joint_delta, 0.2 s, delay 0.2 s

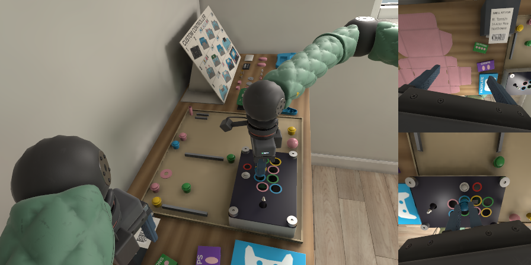R joints 87 31 -84 111 -92 95 50, 684 -3 899, 0 0 -100, 50 -87 0, 18. L joints 106 62 -93 105 100 -98 43, 742 394 1043, 0 0 -100, 0 -100 0, 110. Torso joints 549. Base. Camera 514 460 1447, 46 -61 -65, -84 -52 -11

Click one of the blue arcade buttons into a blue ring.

R497500498500497498500482 B500500500
